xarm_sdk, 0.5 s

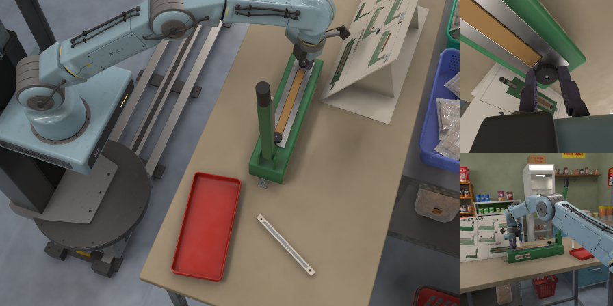R 671 299 91, 0 0 -100, -81 58 0, 27. Base. Camera 823 -599 1329, -18 42 -89, 94 34 -3
arm.set_servo_cartesian([670.6, 299.3, 91.2, -179.9, -0.1, -125.7])
arm.set_gripper_position(314)
base.move(0.0, 0.0, 0.0)

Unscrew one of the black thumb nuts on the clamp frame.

arm.set_servo_cartesian([672.1, 311.5, 91.3, -179.9, -0.1, -66.2])
arm.set_gripper_position(243)
base.move(0.0, 0.1, 0.0)
